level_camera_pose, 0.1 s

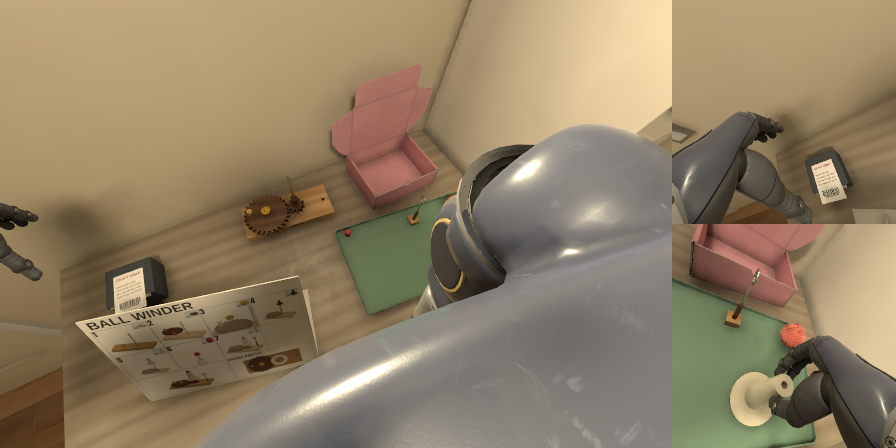R 369 696 312, 0 100 0, 6 0 100, 24, tips 15 27 124, 24 66 125, 6 66 125, -10 41 60, -21 40 54. L -501 405 177, 0 100 0, 55 0 -84, 96, tips 15 12 123, 21 -106 124, 4 -106 125, -13 -107 122, -28 -104 102. Base. Head -33 62. Camera 795, 0 88 47, 100 0 0
R592674328500600500506500600024t500500500i500500500m500500500r500500500l500500500 L375601294500600500555500416096t500500500i500500500m500500500r500500500l500500500 B500500500 E500500

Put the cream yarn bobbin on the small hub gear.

R591670329500600500505500600009t502516496i499491498m500493497r500500498l500500498
